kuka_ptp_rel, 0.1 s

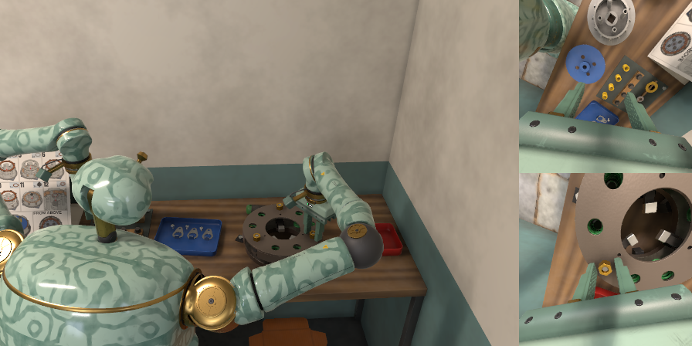R joints 143 60 -121 97 -107 108 -149, 537 -370 112, 0 0 -100, 55 83 0, 30. L joints 139 53 -81 131 -98 127 -12, 359 200 205, 0 0 -100, 77 64 0, 66. Torso joints 169. Base. Camera -513 -494 991, 81 22 -55, 27 -96 2

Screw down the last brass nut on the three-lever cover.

R: PTP_REL {A1 -0.09, A2 0.05, A3 0.08, A4 0.04, A5 -0.05, A6 0.03, A7 0.97}
R: GRIP(0.2)
